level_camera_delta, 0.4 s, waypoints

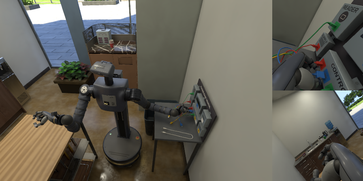R -699 693 558, -86 16 -48, -51 -23 83, 17, tips 17 24 106, 17 69 107, 6 43 74, -10 41 66, -21 39 60. L 517 1050 943, 91 40 -8, -4 -12 -99, 5, tips 11 -35 124, 15 -65 126, 6 -45 62, -10 -43 56, -22 -42 51. Base. Camera 1142, -2 63 78, 100 3 0

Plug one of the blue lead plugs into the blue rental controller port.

R501500500500500500501t499501500i499500500m500500500r500500500l500500500 L502500498495496472495t507478491i504524491m500500500r500500500l500500500 B500500500
